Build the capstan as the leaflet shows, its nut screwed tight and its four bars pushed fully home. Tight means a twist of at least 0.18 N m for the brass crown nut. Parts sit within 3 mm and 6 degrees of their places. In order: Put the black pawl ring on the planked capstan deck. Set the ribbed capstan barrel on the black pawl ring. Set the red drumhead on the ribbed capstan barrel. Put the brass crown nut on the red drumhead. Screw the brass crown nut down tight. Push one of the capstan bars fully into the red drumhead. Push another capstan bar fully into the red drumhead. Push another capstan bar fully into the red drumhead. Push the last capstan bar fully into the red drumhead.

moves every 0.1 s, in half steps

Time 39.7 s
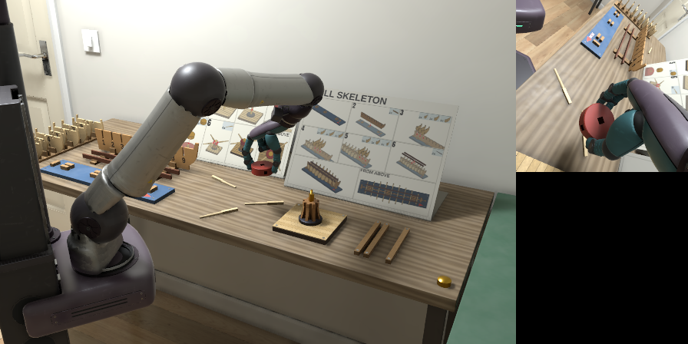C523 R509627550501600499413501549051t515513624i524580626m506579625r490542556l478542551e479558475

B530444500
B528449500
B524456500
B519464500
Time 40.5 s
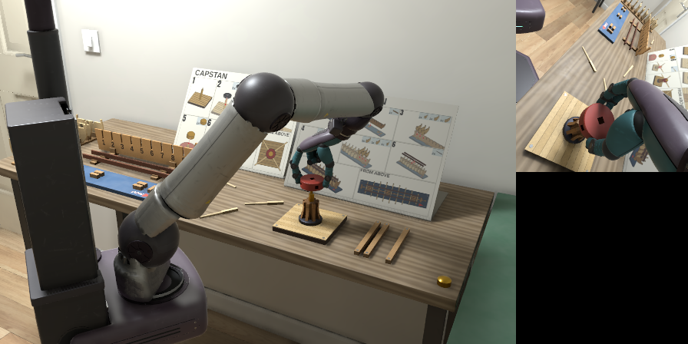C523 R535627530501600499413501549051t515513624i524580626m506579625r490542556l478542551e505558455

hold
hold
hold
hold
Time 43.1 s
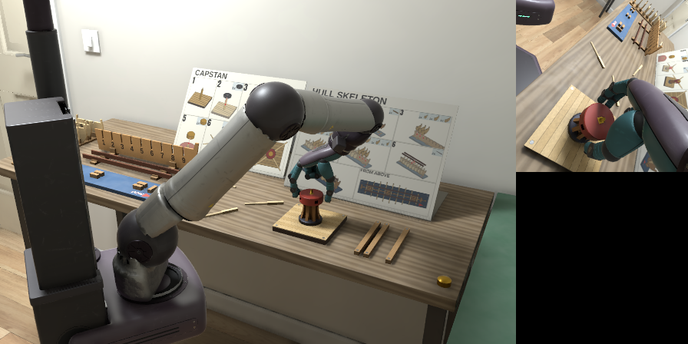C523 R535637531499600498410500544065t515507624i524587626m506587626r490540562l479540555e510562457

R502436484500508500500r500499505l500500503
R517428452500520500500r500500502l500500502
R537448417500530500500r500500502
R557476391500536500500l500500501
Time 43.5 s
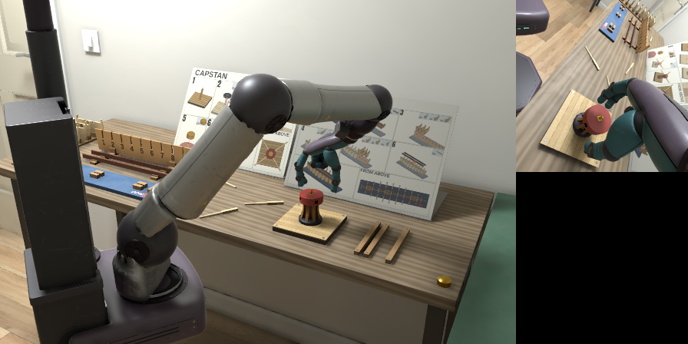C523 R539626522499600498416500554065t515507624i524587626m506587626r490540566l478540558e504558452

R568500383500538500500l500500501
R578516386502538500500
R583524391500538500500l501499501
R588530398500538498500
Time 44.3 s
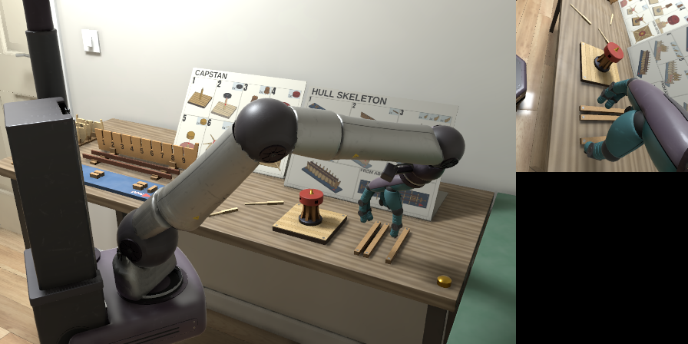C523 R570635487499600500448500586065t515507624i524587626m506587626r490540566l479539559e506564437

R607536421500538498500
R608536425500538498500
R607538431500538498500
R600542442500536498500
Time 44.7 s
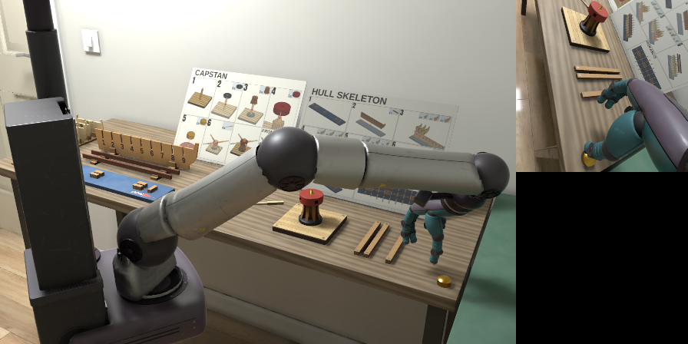C523 R589642474499600500469499595065t515507624i524587626m506587626r490540566l479539559e515575434

R586540454498534498500
R555528472498524498500
R526512488
hold
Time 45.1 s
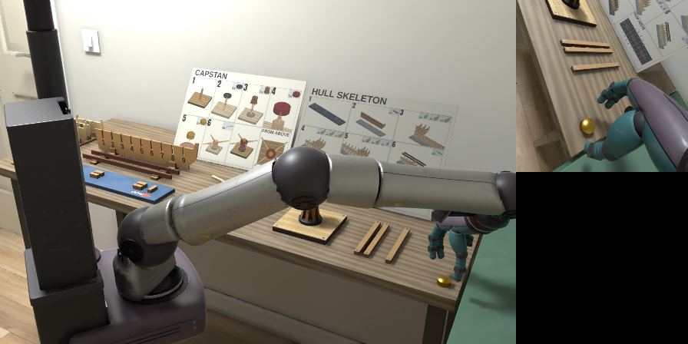C523 R598646469500600500482500598065t515507624i524587626m506587626r490540566l479539559e520582434

hold
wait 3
R497498504
hold
hold
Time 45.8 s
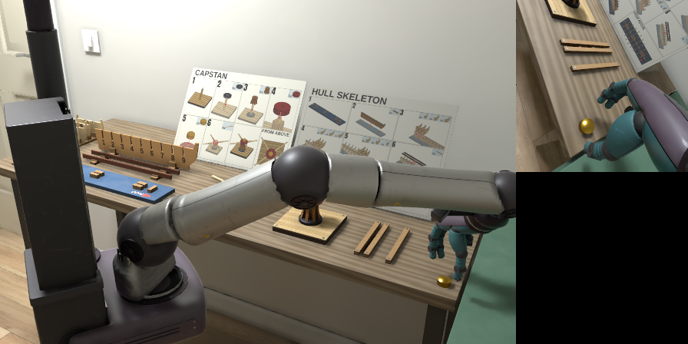C523 R598646470500600500482500598065t515507624i524587626m506587626r490540566l479539559e520582434

hold
hold
R496520499t500512500i499489500m500488500
R496538499
R496550499t500510500i500489500m500493500
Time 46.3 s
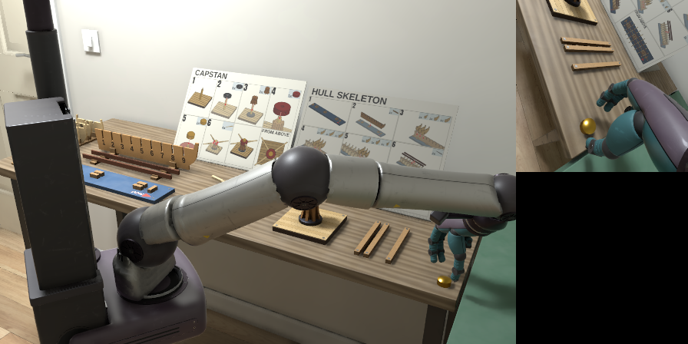C523 R598649470500600500482500598047t515516624i523578626m506577626r490540566l479539559e521583434

R498544500t500503500m500496500
R498526500t500498500i500499500m500499500
Rt500503499i500497499m500496499r500500499
Rt500502500i500500499m500499500r499500500
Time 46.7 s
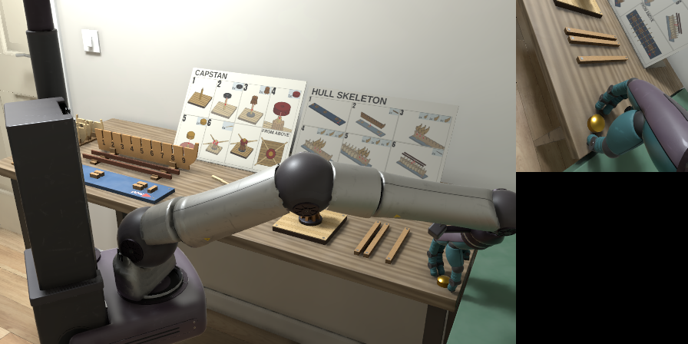C523 R598655470500600500482500598041t515518624i524574626m506575626r490540566l479539559e521585433

Rt500504499i500498499m500497499r500500499
Rt500500501i500501500m500501500r500501500
Rt500504500i500497501m500495500
hold
Rt500505500i500496500m500495500
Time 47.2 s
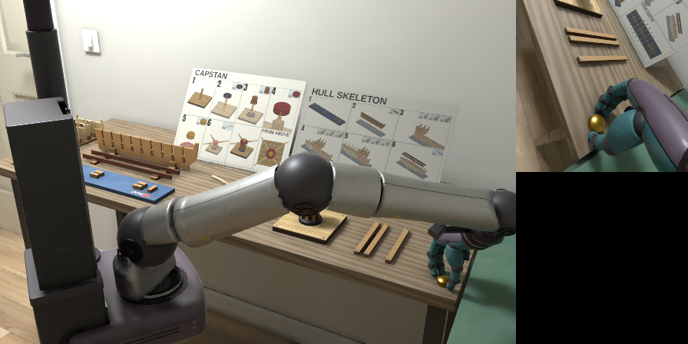C523 R598655470500600500482500598032t515523624i524570626m506569625r490541566l479539559e521585433

Rt500504500i500494500m500495500r500499500
Rt500504500i500494500m500495500
Rt500504500i500495500m500495500
Rt500501500i500494500m500495500
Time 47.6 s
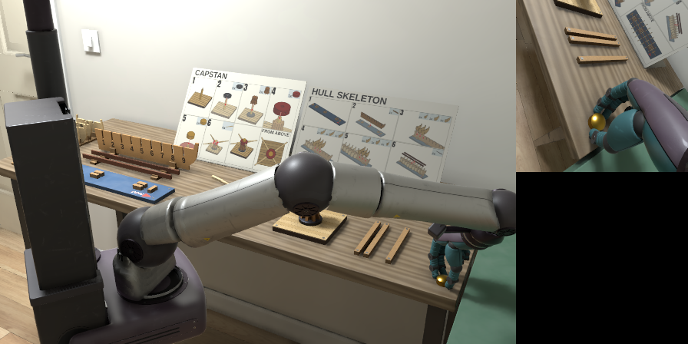C523 R598655470500600500482500598022t515526625i524564626m506563626r490540566l479539559e521585433

Rt500504499i499497499m500498499
Rt501510497i499496498m500497498r500501498l500501498
Rt501516495i499495497m500495497r500500497l501500497
R498496500500498500500t501515496i499494498r500500497l501500497
R496482501500494500500i499492498m500494498r500500497l501500498
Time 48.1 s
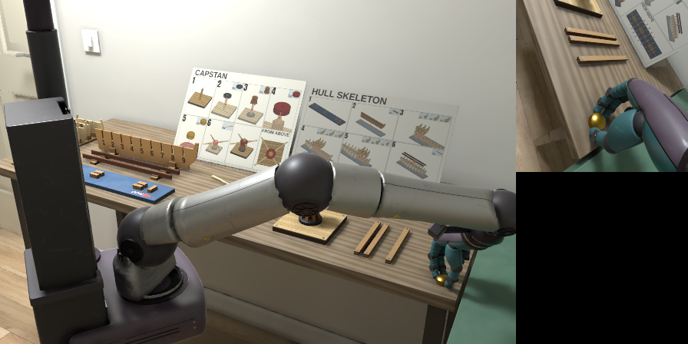C523 R598655470500600500481500598020t516529624i524564625m506563625r490540563l479539557e521585433

R491464509500488500500r500500497l500500498
R471446528500476500500r500500497l500500498
R450436547500466500500
R429434566500456500500r500501497l500501498
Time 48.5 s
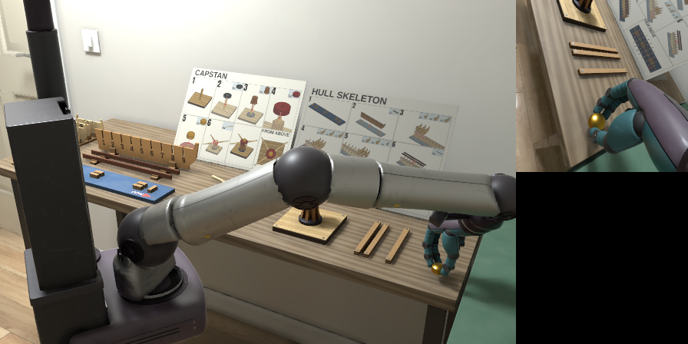C523 R595648473500600500470500595020t515529624i524564625m506563625r490540560l479539554e521582435

R420436575500454500500
R415444580500452500500
R413448582500454502500r499501498l500501498
R410454584500454502500
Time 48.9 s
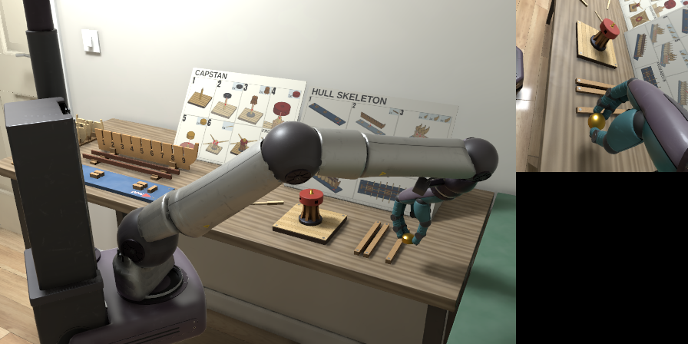C523 R581638487500600500445500583020t515529624i524564625m506563625r490541557l479540552e516573440

R410458584500454502500
R410462584500452500500r500502499l500501499
R410466586500452500500
R408468585502454500500
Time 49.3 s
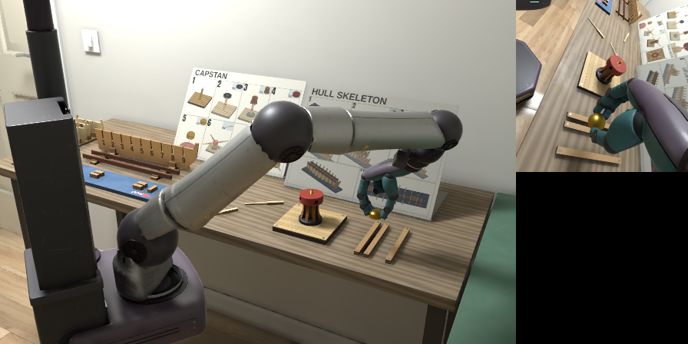C523 R566631501500600500424501565020t515529624i524564625m506563625r490543556l478542551e512567446

R408472587502454502500
R408476585500454502500
R408482587500454502500
R408486587500454500500
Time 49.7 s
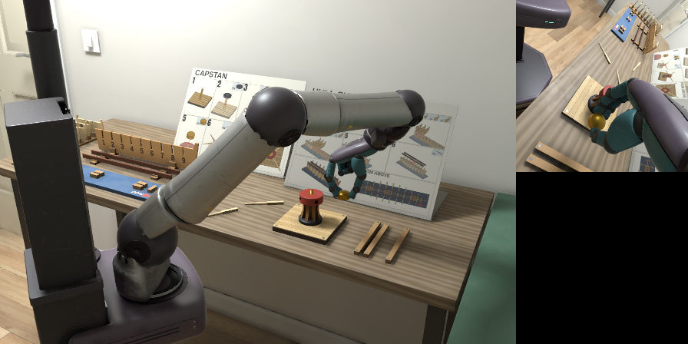C523 R552628515500600500410500544020t515529624i524564625m506563625r490543556l478542550e510563453

R409494583500454500500
R422502571500454500500
R439508554500458500500
R465508531502470500500
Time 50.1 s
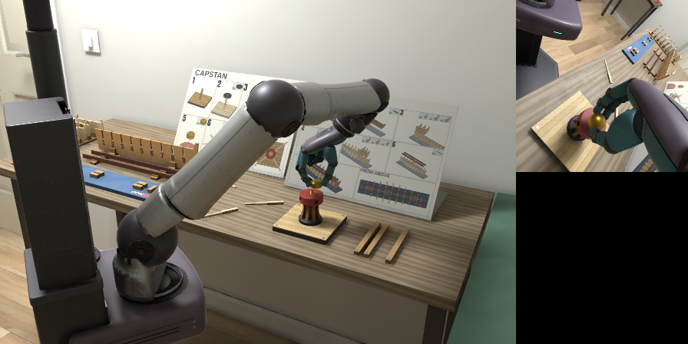C523 R536627530500600499401500515020t515529624i524564625m506563625r490543556l478542550e511563461

R484504514
hold
hold
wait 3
R501500496
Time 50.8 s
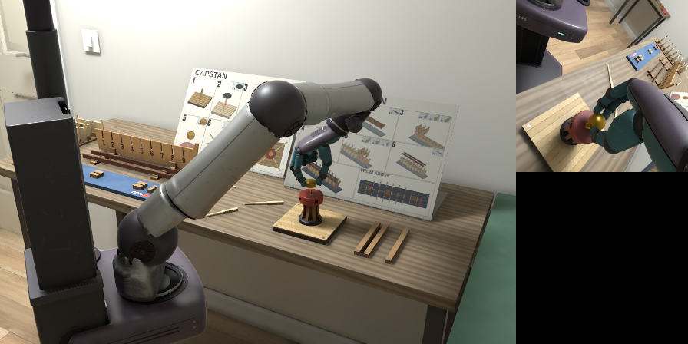C523 R535628532500600500400500508020t515529624i524564625m506563625r490543556l478542550e511563463

hold
hold
R499498496
hold
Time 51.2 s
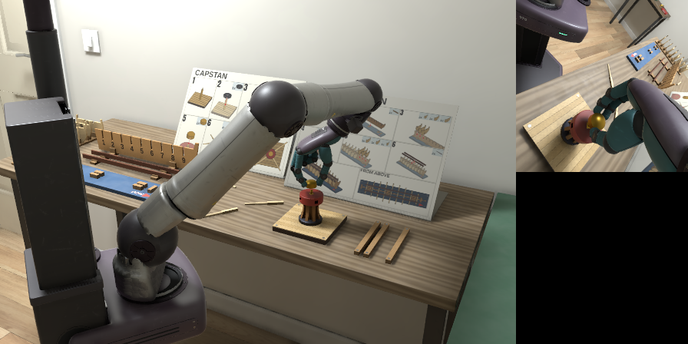C523 R535628531500600500400500509020t515529624i524564625m506563625r490543556l478542550e511563463

hold
R500502498
R502508500
R502514500
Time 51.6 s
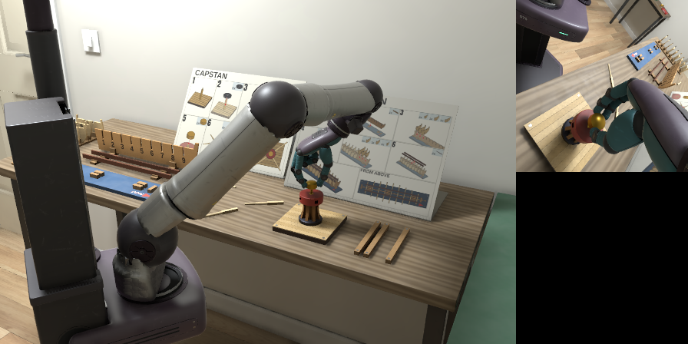C523 R535629531500600500400500509020t515529624i524564625m506563625r490543556l478542550e511564463

R502516498
R500516498
R498516498
hold
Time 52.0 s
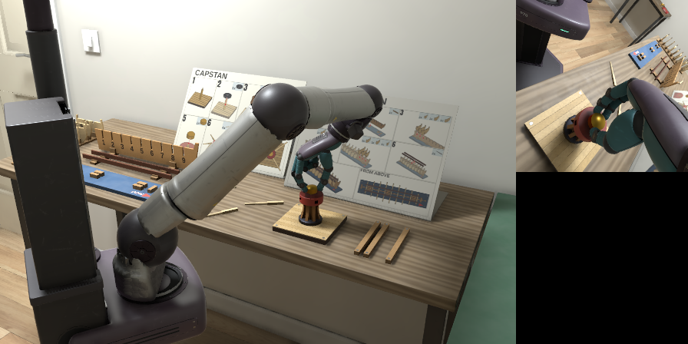C523 R535632531500600500400500509020t515529624i524564625m506563625r490543556l478542550e512565463

hold
hold
hold
R498500498500546500500t501515496i498491498m500492497
R498500498500592500500
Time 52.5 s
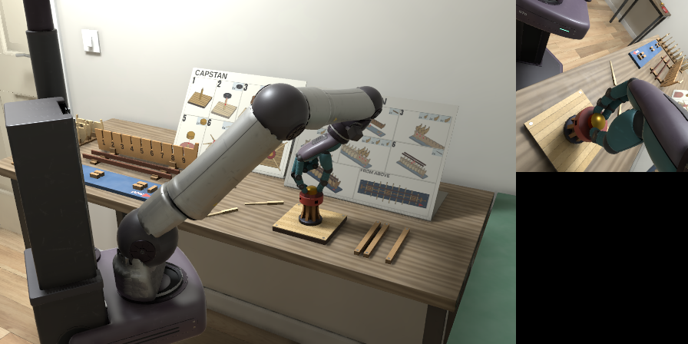C523 R535632531500600500401500513020t515529624i524563625m506562625r490543556l478542550e512564462

R499498496500628500500t502516496
R500498498500636500500i499491497
R500498498500640500500
R498498498500640500500
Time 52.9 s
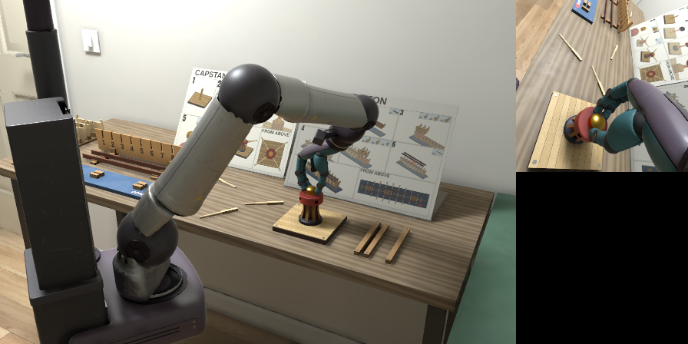C523 R535632531500600499438500579019t515528624i524563625m506562625r490543556l478542550e497553453

R498500498502640498500
R498500498502638498500
R498500498502628498500
R498500498500616500500
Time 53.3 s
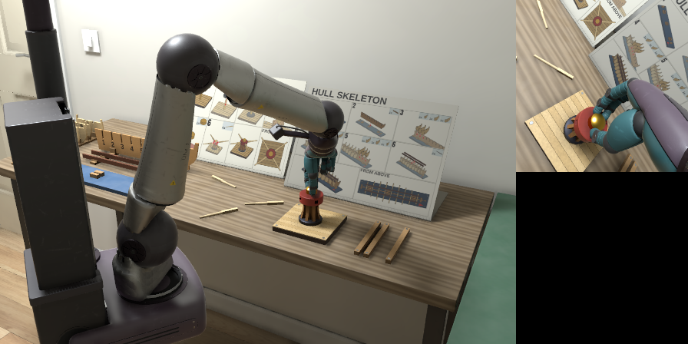C523 R535632531500600500515500599019t515528624i524563625m507562625r490543556l478542550e472542456

R498500498500602500500
R498500498500588498500
R498500500500574498500
R498498500500566498500
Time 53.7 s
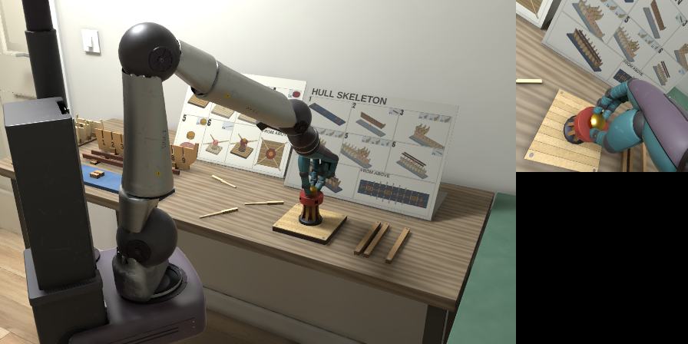C523 R535632531500600500565500576019t515528624i524563625m507562625r490543556l478542550e458539461

R498498500500564500500
R498500500500564500500
R498500500500562498500t504517495
R498500500500562498500
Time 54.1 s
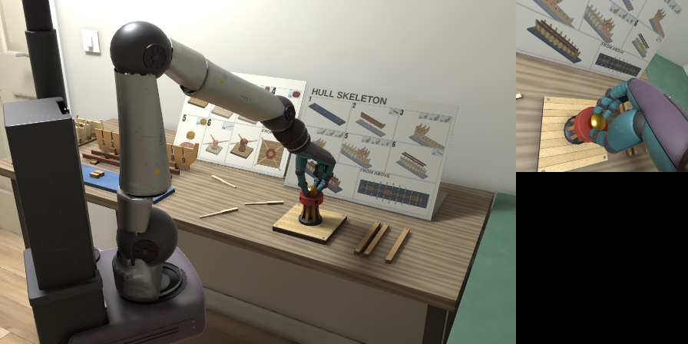C523 R535632531499600500588501547019t515528624i524563625m507562625r490543556l478542550e455539463

R498498500498562498500
R498498500498574500500e523502522
R500498502498592500500
R500498502498610498500
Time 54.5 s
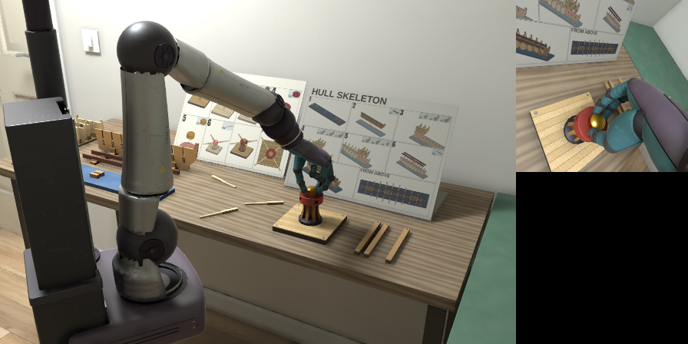C523 R535632531499600500600501506019t516528624i524563625m506562625r490543556l478542550e458539466

R500498502498626498500
R500498502498634498500
R500498502498638500500
R502498500498640500500
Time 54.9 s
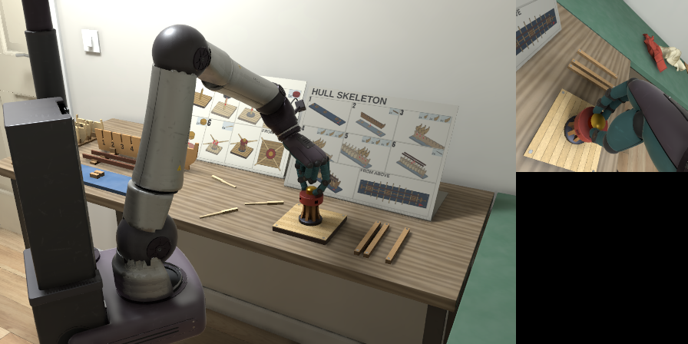C523 R535632531500600501576500435020t515528624i524563625m506562625r490543556l478542550e471542478

R502498500498640500500
R502498500500640500500
R502498500500638502500
R502498500500624502500
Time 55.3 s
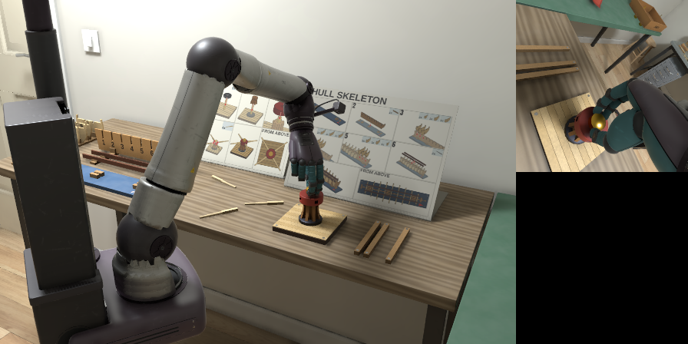C523 R535632531501600500504500400020t515528624i524563625m506563625r490543556l478542550e484550491

R502498500500584502500
hold
R500498498
hold
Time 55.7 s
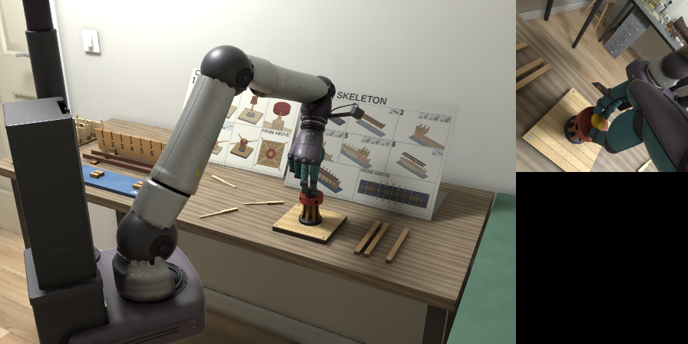C523 R535632531500600500468500405020t515529624i524563625m506563625r490543556l478542550e488554494

hold
R500498498500496500500t503511497i499494498m499494497
R501498496500490500500t501503500i500499500m500499500
R501498496500472500500t500499500i500502500m500502500
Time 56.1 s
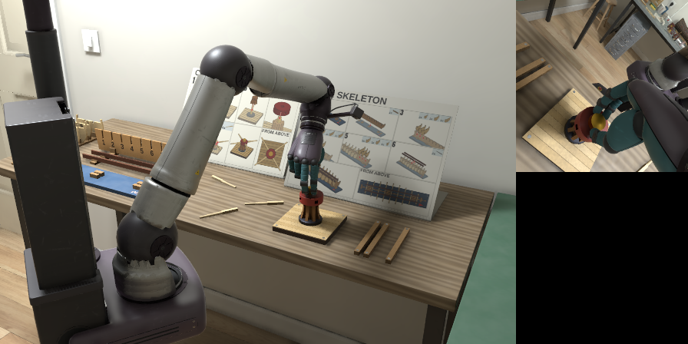C523 R535632531501600500471500404021t515527624i524564626m506563625r490543556l478542550e488554494

R501498496500450500500t500497500i500504500m501504500
R498498498500418502500t500495500i500506500m500507500r500499501l500500501
R496498497500392500500t501495500m500506500r500498504l500498504
R496498499500374500500t500498500m500503500l501497504
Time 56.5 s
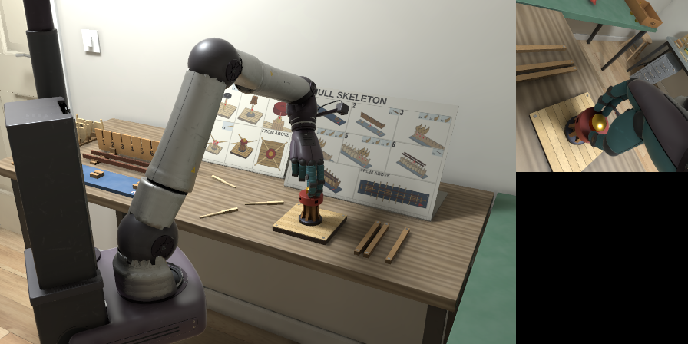C523 R535633531500600500519500402033t515522624i524570626m506571625r490541558l478541553e482550491

R498498500500368500500i499501500r500499506l501499503
R498498498500366500500t500501500l501500502
R498498498500368500500r500499504l500500502
R496496497500368498500r500499503
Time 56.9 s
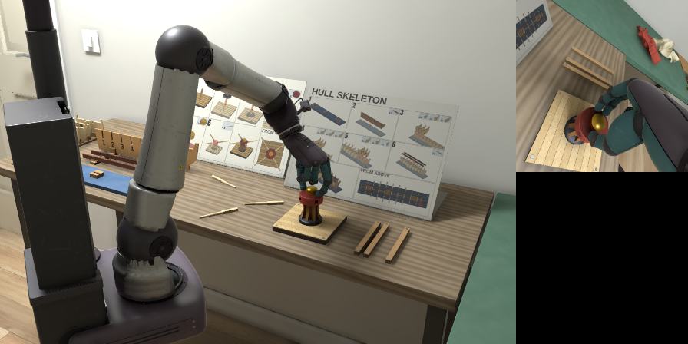C523 R535633531499600500583501444033t515523624i523570626m507571625r490540564l478540556e470542478

R498498498500370498500r500500502l500500502
R498498498500378498500r500500502
R499498496500390500500l500500502
R498498498502404500500
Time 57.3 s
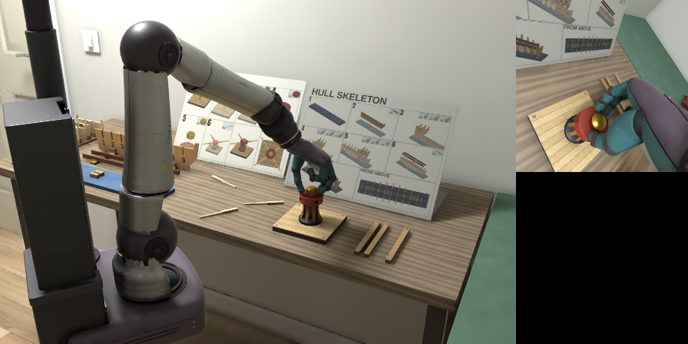C523 R535633531499600499599501512032t515523624i523570626m507571625r490540566l478540558e458539467

R498496498502418500500
R500496498502430498500l501500501
R503496496502436498500
R503498496502438500500
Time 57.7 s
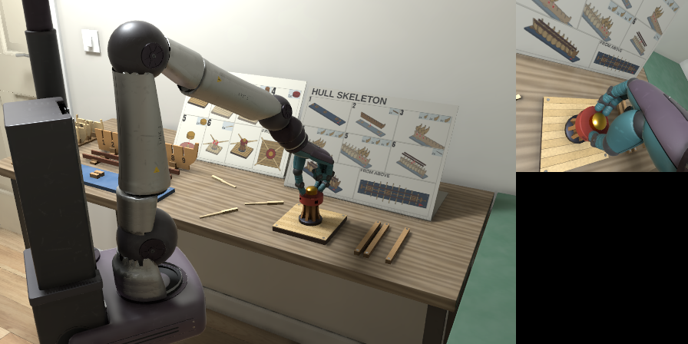C523 R535632531500600499585501552032t515523624i523570626m507571625r490540566l479539559e454538464

R503498496502438500500
R500498498502438500500
R500498500502438498500
R500498500502436498500
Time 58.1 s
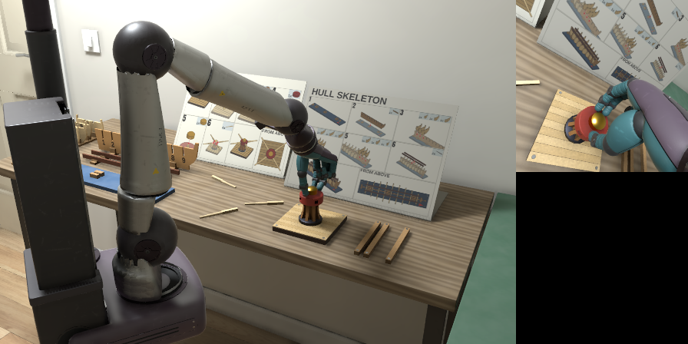C523 R535632531500600500561500579032t515523624i523570626m507571625r490540566l479539559e456539463

R500498500502424500500e554506490
R500498498500406500500
R500498498502390500500
R500498498502378500500
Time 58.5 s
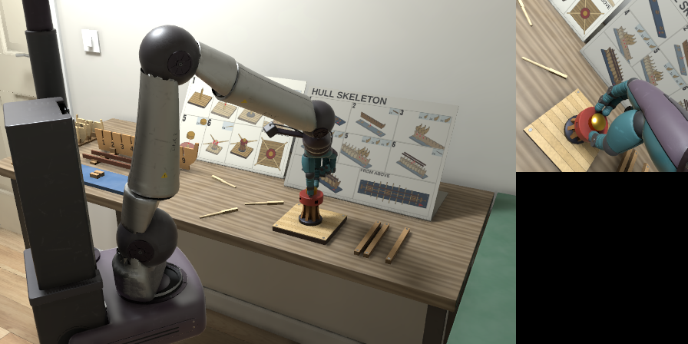C523 R535632531500600500510500599032t515523624i523570626m507571625r490540566l479539559e467540462

R500500498502372500500
R500500498500368500500
R498500498500366500500
R498500498498366500500
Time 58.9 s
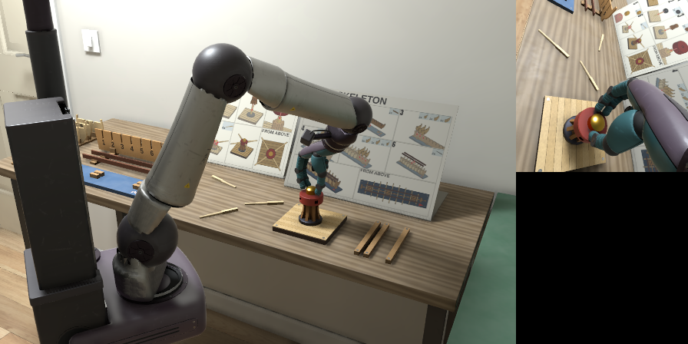C523 R535632531500600501437500578032t515523624i523570626m507571625r490540566l479539559e488547460

R499500496498366500500
R498502498498368500500
R500502498498388502500
R500500498498428502500
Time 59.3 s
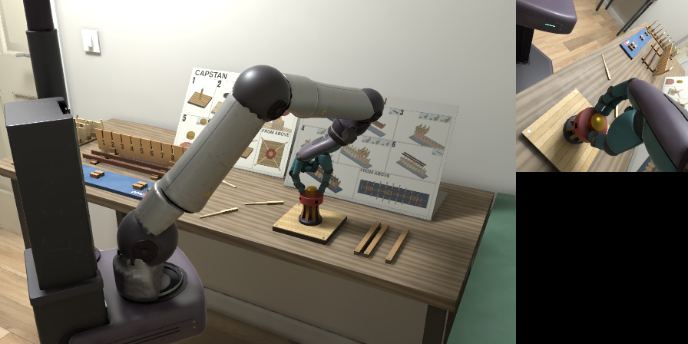C523 R535632531500600501401499516032t515523624i523570626m507571625r490540566l479539559e504558467

hold
hold
R498500498
hold
hold
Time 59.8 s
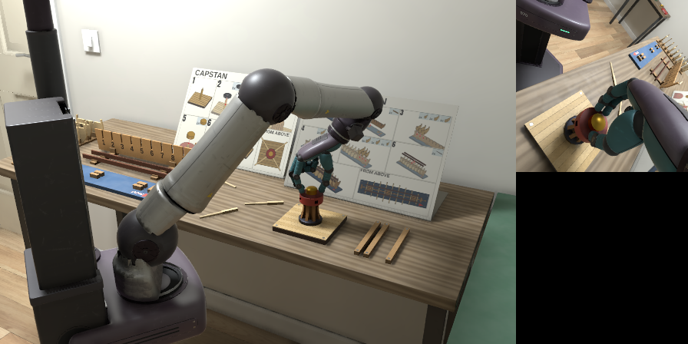C523 R535632531499600500400499509032t515523624i523570626m507571625r490540566l479539559e507560469

Rt500505500i500495500m500495500
hold
Rt500505500i500494500m500495500
Rt500505500i500494500m500495500
